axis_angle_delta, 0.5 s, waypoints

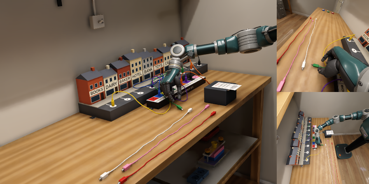R 600 28 50, -35 9 -93, 24 97 0, 12, tips 15 28 124, 15 66 125, 6 44 74, -10 40 66, -21 39 60. Base. Camera -160 1148 550, 62 -71 -32, -77 -64 -8

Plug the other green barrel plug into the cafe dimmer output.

position: -1.3 0.2 -2.7; rotation: -0.09 -0.40 0.91 5.9; gripper: 0.1; thumb: 0.0 0.2 0.0; index: 0.0 -0.2 0.0; middle: 0.0 0.0 0.0; ring: 0.0 0.0 0.0; little: 0.0 0.0 0.0
base: 0.0 0.0 0.0
